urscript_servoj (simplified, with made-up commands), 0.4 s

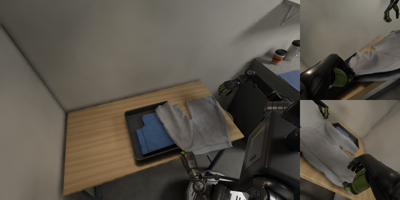R joints -32 49 53 90 105 -87 -73, 279 -524 121, 19 18 -97, 69 67 26, 41, tips 15 19 124, 21 75 125, 4 75 125, -12 75 122, -28 78 109. L joints 13 53 -61 129 -27 -21 65, 349 40 85, 42 -46 -78, -54 57 -62, 0, tips 12 -43 123, 21 -49 125, 4 -52 127, -12 -47 122, -27 -49 109. Torso joints 453. Base. Camera 305 466 1029, 37 -55 -75, -86 -52 -4
right: servoj([-0.5535, 0.8481, 0.9309, 1.5676, 1.8363, -1.5155, -1.2786])
right: rq_move(145)
right: set_thumb([0.015, 0.019, 0.124])
right: set_index([0.021, 0.075, 0.125])
right: set_middle([0.004, 0.075, 0.125])
right: set_ring([-0.012, 0.075, 0.122])
right: set_little([-0.028, 0.078, 0.109])
left: servoj([0.2188, 0.9239, -1.0676, 2.2456, -0.4681, -0.3663, 1.1412])
left: rq_move(255)
left: set_thumb([0.012, -0.043, 0.123])
left: set_index([0.021, -0.049, 0.125])
left: set_middle([0.004, -0.052, 0.127])
left: set_ring([-0.012, -0.047, 0.122])
left: set_little([-0.027, -0.049, 0.109])
set_torso([0.453])
set_base([0.000, 0.000, 0.0000])

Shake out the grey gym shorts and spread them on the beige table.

right: servoj([-0.6672, 0.8524, 1.0219, 1.7919, 1.7783, -1.5041, -1.0752])
right: rq_move(143)
right: set_middle([0.004, 0.076, 0.125])
right: set_ring([-0.013, 0.075, 0.122])
right: set_little([-0.028, 0.077, 0.109])
left: servoj([0.2228, 0.9255, -1.0707, 2.2493, -0.4640, -0.3713, 1.1392])
left: set_thumb([0.022, -0.084, 0.096])
left: set_index([0.018, -0.024, 0.110])
left: set_middle([0.005, -0.034, 0.117])
left: set_ring([-0.012, -0.048, 0.122])
set_torso([0.452])
set_base([0.000, 0.000, 0.0003])
